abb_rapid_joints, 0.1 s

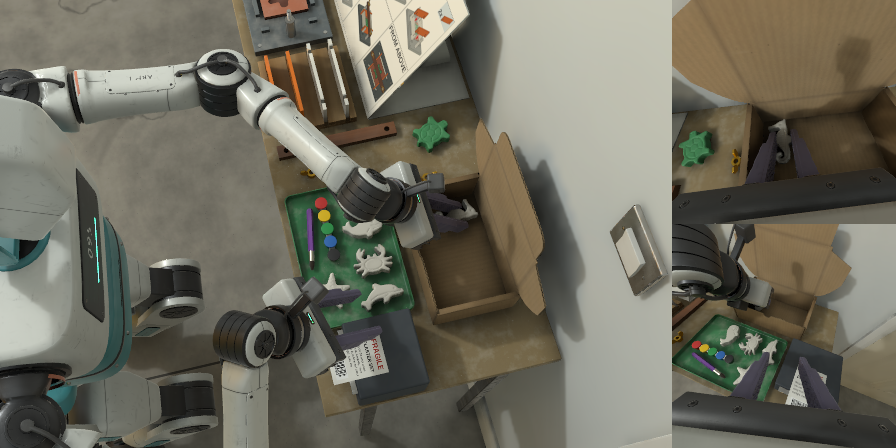R joints 68 40 -47 125 -123 98 48, 509 -134 911, 62 21 -76, 32 -95 0, 53. L joints 83 6 -78 64 -137 78 64, 702 28 824, 64 6 -77, 10 -100 0, 25. Torso joints 201. Base. Camera 439 -408 2033, 5 35 -93, 99 -17 -1
T_ROB_R: MoveAbsJ [68.0,40.5,-47.0,125.4,-122.8,98.0,48.0], vmax, fine, tool0;
T_ROB_R: g_MoveTo 53.3;
T_ROB_L: MoveAbsJ [82.5,5.6,-77.6,64.1,-137.3,78.5,64.0], vmax, fine, tool0;
T_ROB_L: g_MoveTo 25.0;
Set_torso [201.5];
Set_base [0.0,0.0,0.0];

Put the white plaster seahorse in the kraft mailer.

T_ROB_L: MoveAbsJ [82.1,5.6,-77.9,64.0,-137.6,78.0,64.2], vmax, fine, tool0;
T_ROB_L: g_MoveTo 40.0;
